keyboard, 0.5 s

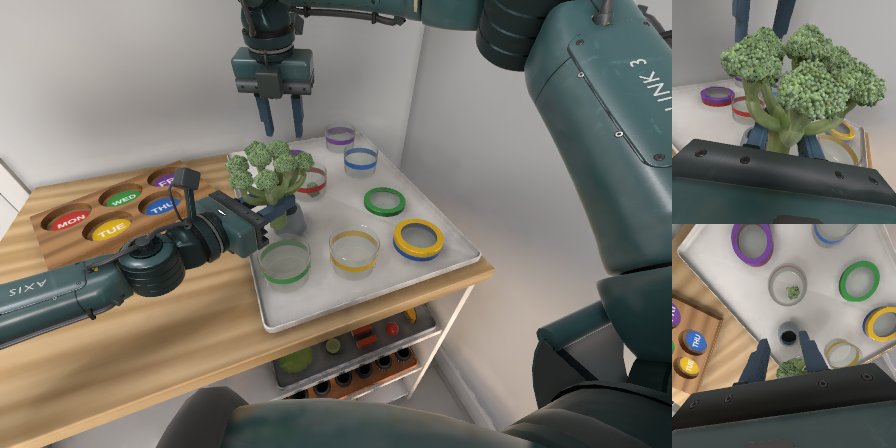R -91 221 480, 0 99 15, 100 1 -7, 41. L -96 298 384, 62 10 78, 78 0 -62, 33. Base. Head -21 43. Camera 1264, 0 69 73, 100 0 0

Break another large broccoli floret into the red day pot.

R> a33 r55 s98 k9 e22 j2 L> x13
